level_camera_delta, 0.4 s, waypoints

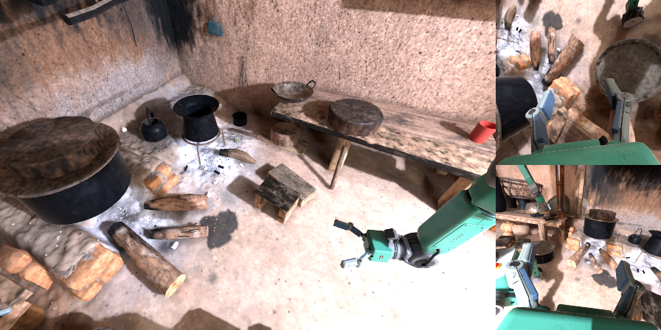R 261 621 317, -99 7 15, 16 12 98, 116. L -594 679 108, 27 85 44, 32 35 -88, 81. Base. Camera 829, 0 70 72, 100 0 0

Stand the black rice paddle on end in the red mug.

R500500500500500500500 L447518484490518531494 B500500500
